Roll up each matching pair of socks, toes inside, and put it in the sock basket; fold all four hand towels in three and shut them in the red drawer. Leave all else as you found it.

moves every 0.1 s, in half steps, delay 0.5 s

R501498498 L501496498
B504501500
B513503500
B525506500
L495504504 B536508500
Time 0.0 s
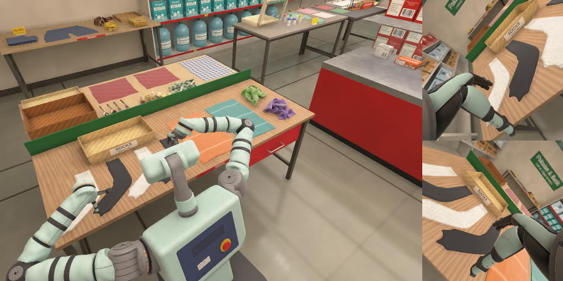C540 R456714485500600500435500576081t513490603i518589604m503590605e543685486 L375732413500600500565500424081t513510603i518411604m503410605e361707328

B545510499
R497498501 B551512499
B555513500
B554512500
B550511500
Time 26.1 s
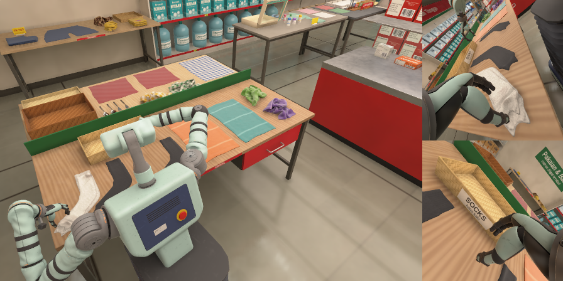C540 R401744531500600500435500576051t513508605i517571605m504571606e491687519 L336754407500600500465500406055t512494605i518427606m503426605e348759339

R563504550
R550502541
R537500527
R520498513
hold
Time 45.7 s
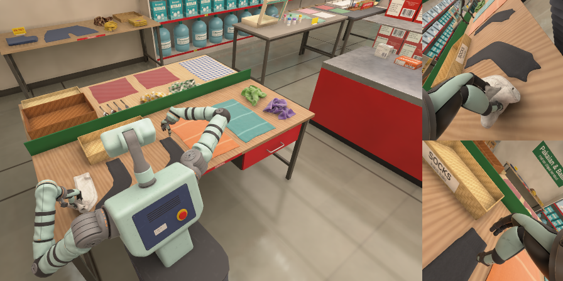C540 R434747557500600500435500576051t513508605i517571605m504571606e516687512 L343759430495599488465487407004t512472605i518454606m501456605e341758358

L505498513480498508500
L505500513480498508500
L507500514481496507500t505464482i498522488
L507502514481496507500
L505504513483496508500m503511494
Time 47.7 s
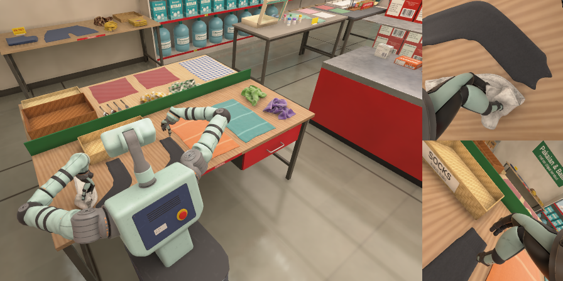C540 R434747557500600500435500576051t513508605i517571605m504571606e517687512 L346762442479566428482425437004t512472605i518456605m501456605e325721391

L499498509500492500500
L499498509500490500500
L498500511500490500500
L498500511500492500500
L499500509500492500500
L500498507500492500500
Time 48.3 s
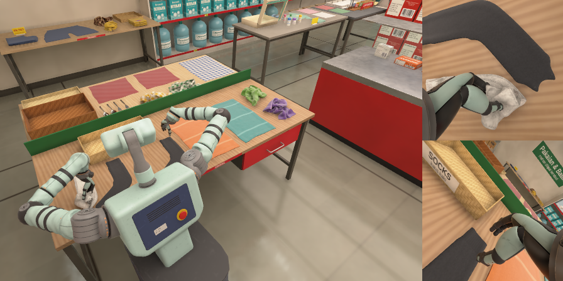C540 R434747557500600500435500576051t513508605i517571605m504571606e517687512 L346763444481566427484425436004t512472605i518456605m501456605e325721392

L499498504
L500498500502498501500
hold
hold
L501496498501500498500t505466484i498519491m503510495
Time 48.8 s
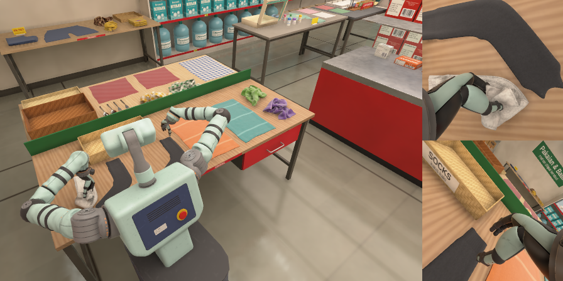C540 R434747557500600500435500576051t513508605i517571605m504571606e517687512 L346763447488566425489424435004t512472605i518456605m501456605e326721395

L500494500503500499500t503482493i499506497m502501498
L500492500503500499500t501502499i500490500m502489500
L500494500503500499500t501511499i500486499m500484500
L500494500503500499500t501513499i500483499m501484499
L502494501504500498500t500512500i499487500m500489500
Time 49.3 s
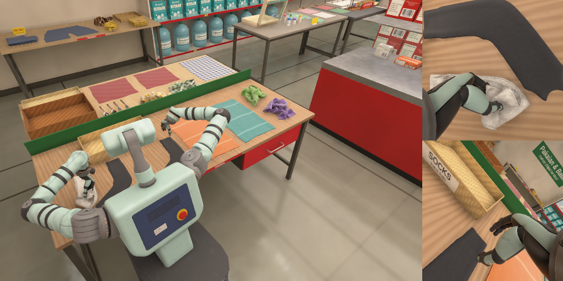C540 R434747557500600500435500576051t513508605i517571605m504571606e517687512 L346763447489566426491425435004t512472605i518456605m501456605e326721395

L502492501506500499500t500505500i500494500m500496500
L500494500t500501500i500500501
Lt500499500i500502500m500501500
L501496498
hold
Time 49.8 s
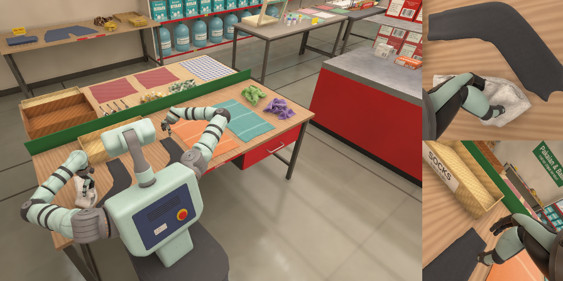C540 R434747557500600500435500576051t513508605i517571605m504571606e517687512 L346762448490568427490427433028t513481604i518440605m503440605e326721395

hold
L500492500506500499500t500502500i500497500m500497500
L501486503510498500500t500508500i500491500m500492500
L499482504514498497500t500511500i500489500m500489500
L500478507518498498500
L501476506523496499500
L499474504524496497500
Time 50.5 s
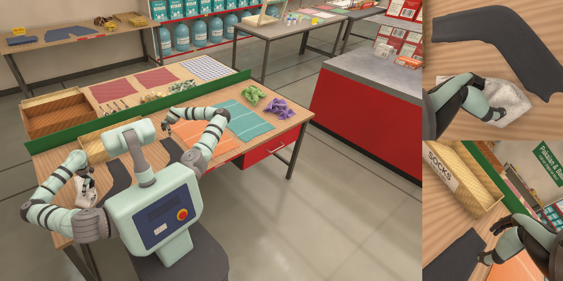C540 R434747557500600500435500576051t513508605i517571605m504571606e517687512 L346762449490569429490428431032t513483604i518439605m503438605e326721394

L499476502525496495500e501524477
L501480498525494495500e502528475
L501482496526494498500
L499484494524494500500
L498484492524492500500
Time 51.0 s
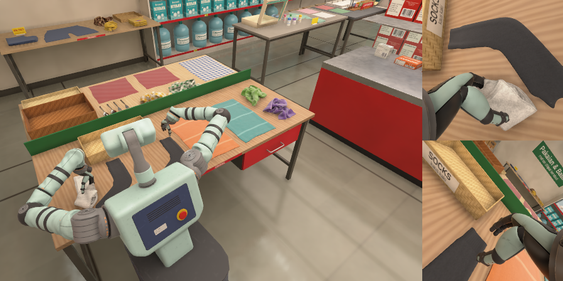C540 R434747557500600500435500576051t513508605i517571605m504571606e517687512 L346758451492580440491439421054t513494604i518428605m503427605e325722391

L500484490524492500500
L501486488524494500500
L502488487523494499500
L500490486523492499500
L500490483524492500500e513538463
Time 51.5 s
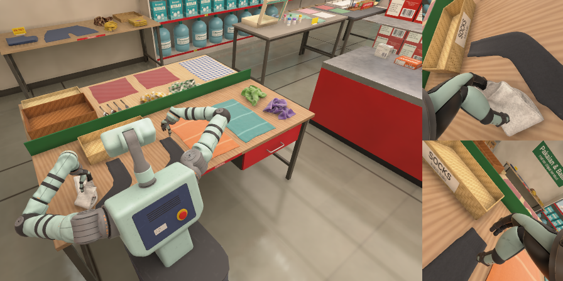C540 R434747557500600500435500576051t513508605i517571605m504571606e517687512 L346753452497592460494460408055t513494604i518427605m503427605e325728382

L501492481522494500500
L500494483520494499500
L500496486516496498500
L501498488510498500500
L500498493504498501500
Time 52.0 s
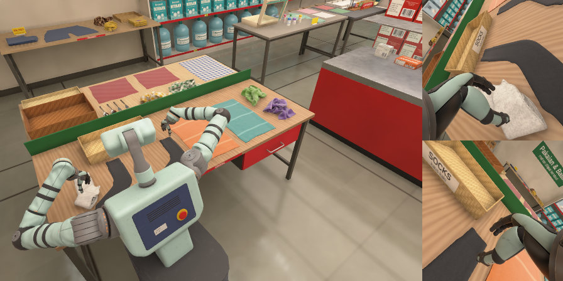C540 R434747557500600500435500576051t513508605i517571605m504571606e517687512 L346750450499598482501483402055t513494604i518427605m503427605e326734372

hold
hold
L502502497500504500500t500496500i500504500m500503500
L504508498498510499500t500494500i500506500m500505500
L504514498497516501500t500494500
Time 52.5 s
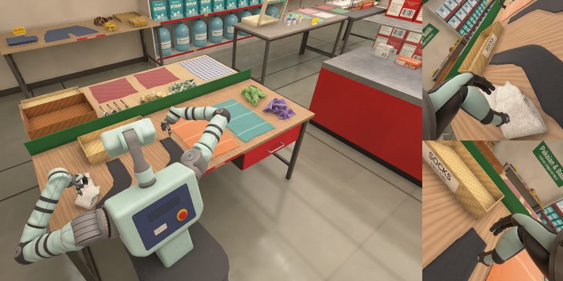C540 R434747557500600500435500576051t513508605i517571605m504571606e517687512 L346749447500600499505499400055t513494604i518427605m503427605e329742363

L505518496497522501500t500495500i500505500m500505500
L505524496496524499500t500499500i500501500m500501500
L504530498494526501500t500492500i500506500m500503500e514524507
L504532498497524501500t500499500i500501500
L504532498497518501500t500494500i500504500m500503500
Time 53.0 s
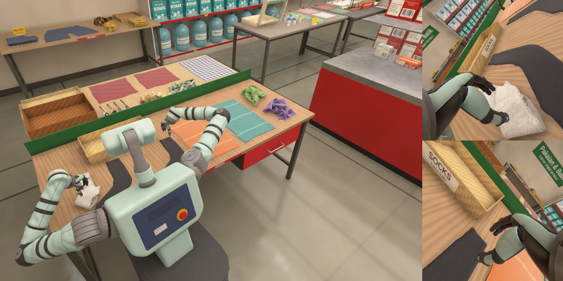C540 R434747557500600500435500576051t513508605i517571605m504571606e517687512 L346750447500600499502499400050t513492604i518430605m503429605e330743362

L501530498t500501500i500499500
L499528497500502500500m500501500
L499522497
L501516498
Lt500501500
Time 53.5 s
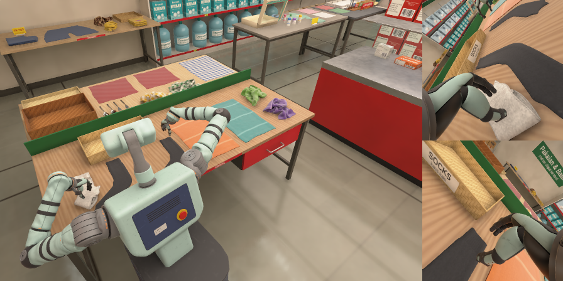C540 R434747557500600500435500576051t513508605i517571605m504571606e517687512 L347758446499600496480496402037t513485604i518437605m503434605e333748362

hold
Lt500502500
hold
Lt500498500i500502500m500503500
L501500498t500495500i500505500m500505500
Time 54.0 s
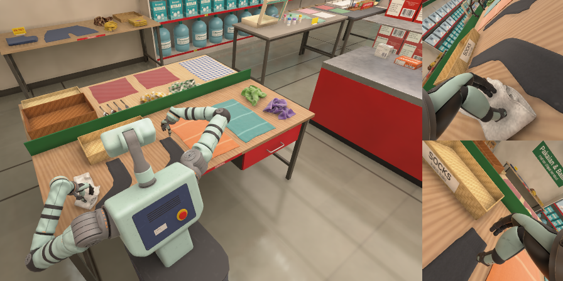C540 R434747557500600500435500576051t513508605i517571605m504571606e517687512 L347766446499600495476495403037t513485604i518436605m503436605e337753361

L500500500
Li500505500m500505500
L500498500t500495500i500505500m500505500
L502498501i500505500m500505500
L502500501t500495500i500505500m500505500
Lt500495500i500505500m500505500
L502498501t500494500i500505500m500505500
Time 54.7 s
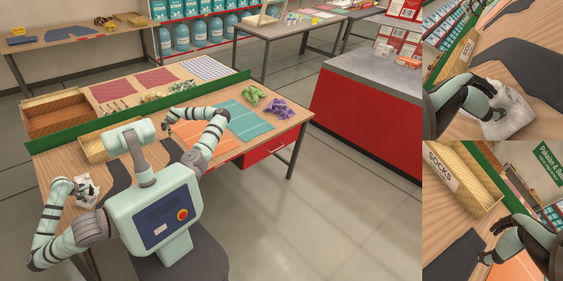C540 R434747557500600500435500576051t513508605i517571605m504571606e516687512 L348766446499600495476495403031t512483604i518440605m503440605e337753361

Lt500493500i500505500m500505500
L502500501t500492500i500505500m500505500
Lt500492500i500506500m500506500
L500500500t501497499i500506500m500506500
L501500503i500507500m500506500
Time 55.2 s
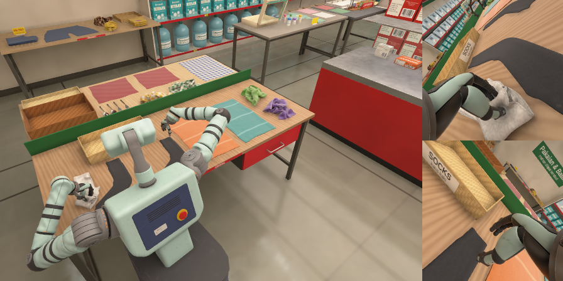C540 R434747557500600500435500576051t513508605i517571605m504571606e516687512 L348766447499600495476495403023t512481605i518446605m503446605e337753362

Li500507499m500507499e506510509
Li500508498m500507499
Lm500507499
Lt501483496i499508497m500504497
Lt502471491i498515493m501508495
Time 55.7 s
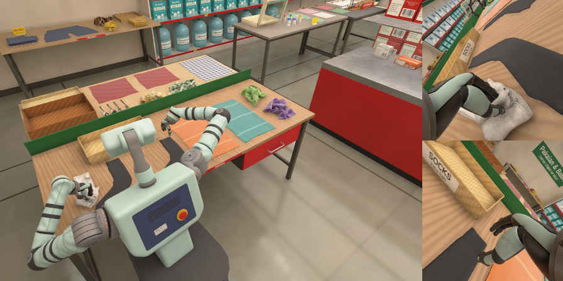C540 R434747557500600500435500576051t513508605i517571605m504571606e516687512 L348766447499600495476495403014t512479606i518453606m503453606e336753362

Lt504463485i497520489m501510493
hold
Lt504466484i497521488m501511494
hold
Lm500512494
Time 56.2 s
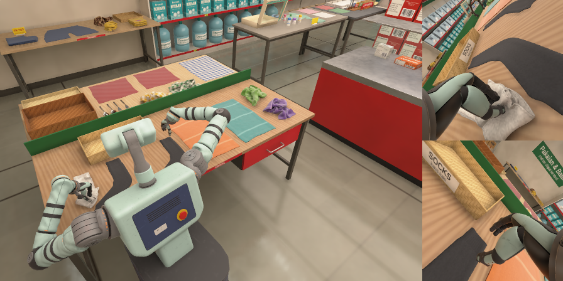C540 R434747557500600500435500576051t513508605i517571605m504571606e516687512 L348766448499600495476495403005t513477605i518460605m503459605e337754363

L501494496499500502500t503466484i496522487
L500488493496500502500m502512493
L497482491494500501500t503465484i496523487
L496476488492500502500i496522487m501513493
L497470483489500502500
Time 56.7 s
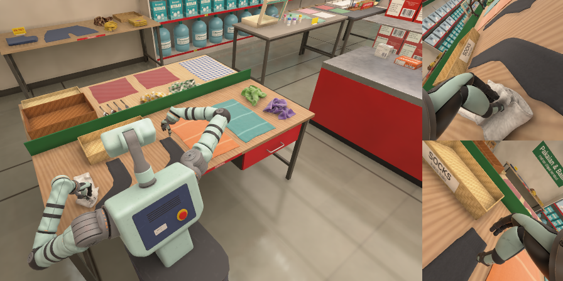C540 R434747557500600500435500576051t513508605i517571605m504571606e516687512 L348766448499600495476495403003t513475605i518459605m503460605e337754363

L496470481489500502500t504464483
L496474481488500504500
L496474478485500504500
L495476475483500503500
L494478474483500503500
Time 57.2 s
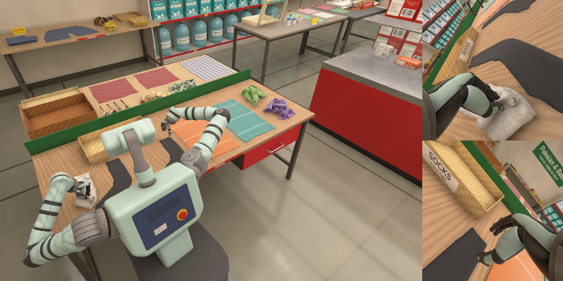C540 R434747557500600500435500576051t513508605i517571605m504571606e517687512 L347762446497599489476489404002t513475605i518460605m503461606e333749364

L494482474486500503500
L494484477489500502500
L496486481491500503500
L497490486492500502500e497490505
L498494492
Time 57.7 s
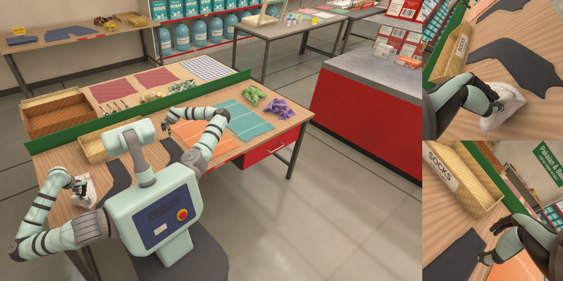C540 R434747557500600500435500576051t513508605i517571605m504571606e517687512 L346756439494597476476475406001t514475605i518461605m504461606e327737363

hold
hold
hold
L501498498496500502500
L501496498493500503500
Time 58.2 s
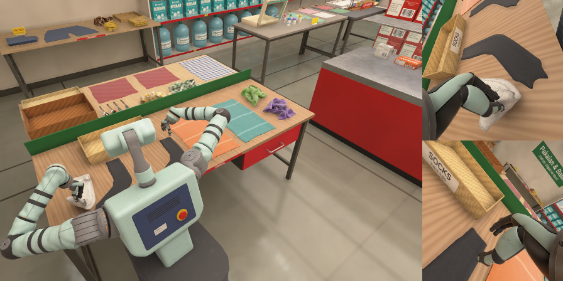C540 R434747557500600500435500576051t513508605i517571605m504571606e517687512 L345752434492594467477466409001t514475605i518461605m504461606e324729362

L500496500489500502500
L502496501485500504500
L502496501482500505500
L502494501481500504500
L503494499479500505500
L503496499481500507500
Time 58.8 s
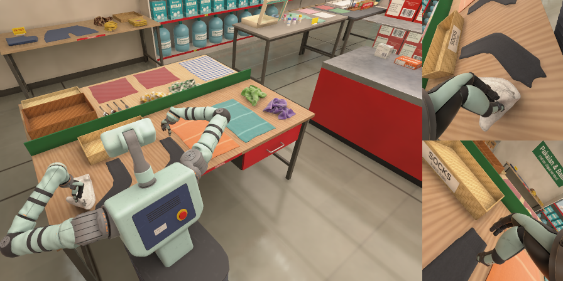C540 R434747557500600500435500576051t513508605i517571605m504571606e517687512 L344752434491592463478462410001t514475605i518461605m504462606e323728363

L502496501481500507500
L502494501479500505500
L502494501479500505500
L500496500479500505500
L501496498481500504500
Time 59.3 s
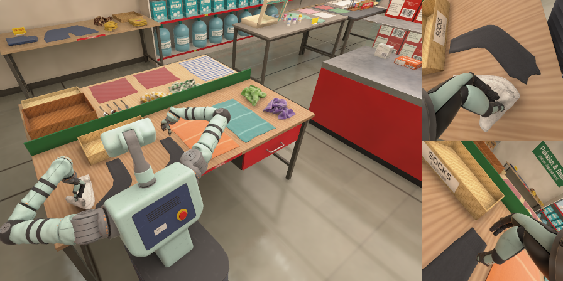C540 R434747557500600500435500576051t513508605i517571605m504571606e517687512 L344752434487584447480445419001t514475605i518461604m504462606e321720371

L503496499482500505500
L502496501482500505500
L500496500485500504500
L501496498488500504500
L501496498491500503500e503482517
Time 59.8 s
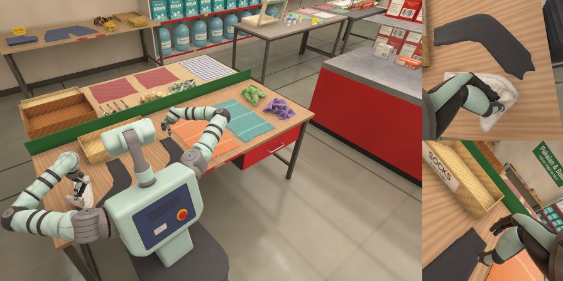C540 R434747557500600500435500576051t513508605i517571605m504571606e517687512 L344751434483571431483429431001t514475605i518461604m504462605e321712380

hold
hold
hold
L501498503500498500500
L500498510500494500500
